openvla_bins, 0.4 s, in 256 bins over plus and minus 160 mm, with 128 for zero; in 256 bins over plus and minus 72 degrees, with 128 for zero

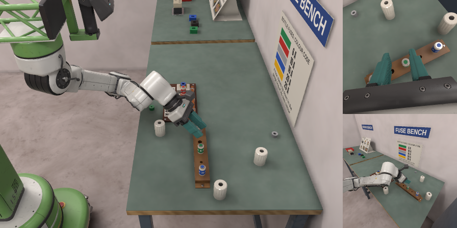R 100 55 1078, 69 68 26, -33 61 -71, 37. Base. Camera 871, -4 -76 -65

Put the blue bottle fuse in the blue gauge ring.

130 182 82 128 148 139 100 128 128 128
